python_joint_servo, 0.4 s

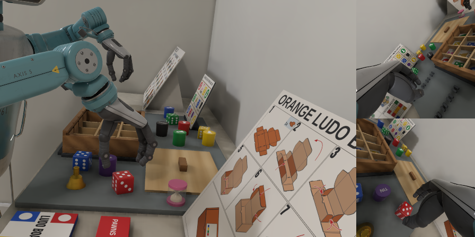R joints 89 76 -59 123 81 -69 21, 522 -292 81, 0 1 -100, 90 44 0, 58, tips 15 10 125, 21 83 126, 4 83 125. L joints 132 77 -83 138 89 -79 48, 452 252 160, 1 -2 -100, -96 27 -1, 12, tips 15 -33 124, 21 -60 125, 4 -60 125. Torso joints 130. Base. Camera 557 -915 347, 10 96 -26, 99 -8 10
right.servo_j([1.561, 1.323, -1.023, 2.143, 1.411, -1.199, 0.370])
right.gripper.move(0.058)
right.move_thumb(0.015, 0.010, 0.125)
right.move_index(0.021, 0.083, 0.126)
right.move_middle(0.004, 0.083, 0.125)
left.servo_j([2.298, 1.338, -1.456, 2.403, 1.546, -1.384, 0.846])
left.gripper.move(0.012)
left.move_thumb(0.015, -0.033, 0.124)
left.move_index(0.021, -0.060, 0.125)
left.move_middle(0.004, -0.060, 0.125)
torso.move(0.130)
base.move(0.000, 0.000, 0.000)

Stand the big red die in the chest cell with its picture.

right.servo_j([1.561, 1.323, -1.023, 2.143, 1.410, -1.200, 0.370])
right.move_index(0.021, 0.084, 0.126)
right.move_middle(0.004, 0.084, 0.125)
left.servo_j([2.294, 1.485, -1.397, 2.234, 1.695, -1.409, 0.454])
